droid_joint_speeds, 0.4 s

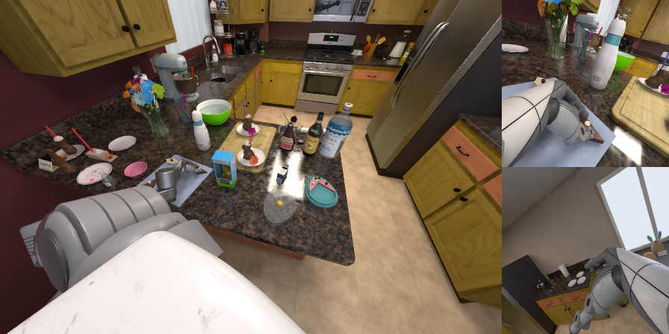R joints 15 100 47 132 -112 100 -52, 443 -393 668, 89 20 -42, 27 -95 13, 104, tips 9 -10 133, 25 112 135, 7 113 135, -11 113 131. L joints -34 50 4 92 -17 -21 144, 379 711 39, 72 -13 -68, -17 -98 0, 10, tips 15 -32 134, 17 -69 135, 7 -47 80, -11 -43 71. Torso joints 916. Base. Head 43 45. Camera 111 57 701, 51 48 -71, 69 -73 0

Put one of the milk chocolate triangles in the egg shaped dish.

[0.00, 0.01, -0.01, 0.00, 0.00, -0.01, 0.01, 0.00, 0.000, 0.000, 0.000, 0.000, 0.000, 0.000, 0.000, 0.000, 0.000, 0.000, 0.000, 0.000, 0.02, -0.01, -0.01, -0.02, -0.01, 0.01, -0.01, 0.93, 0.002, -0.008, -0.001, 0.001, 0.007, 0.000, 0.000, 0.000, 0.000, 0.000, 0.000, 0.000, 0.000, 0.000, 0.000, 0.000, 0.00, 0.00]
